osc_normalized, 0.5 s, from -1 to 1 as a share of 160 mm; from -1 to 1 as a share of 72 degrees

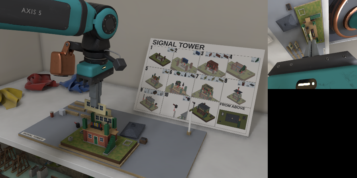R 547 -181 150, 2 7 -100, -99 16 0, 2. Camera -62 -475 450, 89 27 -36, 29 -96 2

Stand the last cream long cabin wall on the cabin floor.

[-0.060, -0.020, -0.055, 0.001, -0.002, 0.001, 1.00]
